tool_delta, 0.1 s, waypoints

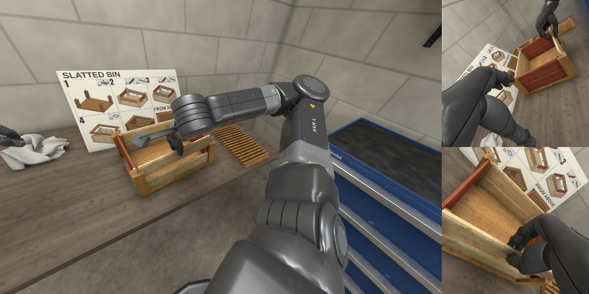R -94 341 356, 8 99 12, -59 -5 81, 3, tips 15 37 124, 24 55 126, 6 56 125, -10 43 56, -22 42 51. L -422 262 189, 20 94 29, -53 35 -77, 96, tips 15 12 123, 21 -106 124, 4 -106 125, -13 -107 122, -28 -104 102. Base. Head -54 36. Camera 475, 9 65 75, 99 -13 0

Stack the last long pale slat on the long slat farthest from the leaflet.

R499500507499499500497t504524490i497486494m499489494r501499500l500500500 L500499500 B500500500 E501500
